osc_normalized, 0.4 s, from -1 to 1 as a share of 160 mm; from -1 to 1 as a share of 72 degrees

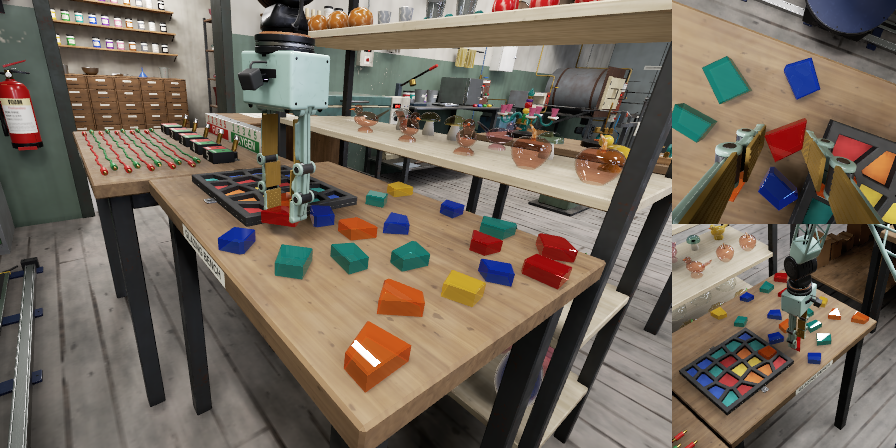R 678 -118 863, 0 0 -100, -20 98 0, 55. Camera 384 -637 1073, 58 72 -38, 80 -60 6

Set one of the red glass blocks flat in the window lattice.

[-0.043, 0.307, 0.128, -0.001, -0.005, -0.252, 0.48]
